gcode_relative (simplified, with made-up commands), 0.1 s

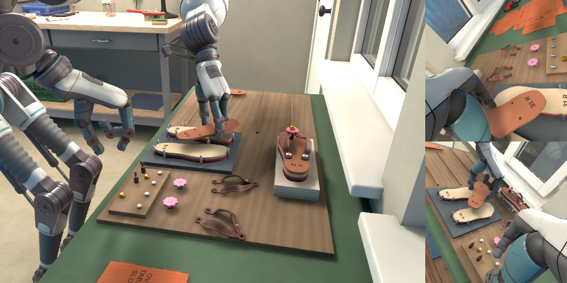R 533 -368 135, -1 0 -100, 85 53 0, 12, tips 22 35 153, 23 81 155, 8 55 93. L 689 -118 80, 0 0 -100, -64 77 0, 37, tips 22 -19 153, 21 -98 155, 9 -55 81. Base. Camera 880 -910 464, -21 86 -47, 97 23 0

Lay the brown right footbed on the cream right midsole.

T1 G91 G1 X0.0 Y0.0 Z0.0 A0.0 B0.0 C0.0 S12.0
T2 G91 G1 X-6.1 Y-10.7 Z0.0 A-0.1 B-0.1 C-6.0 S21.9
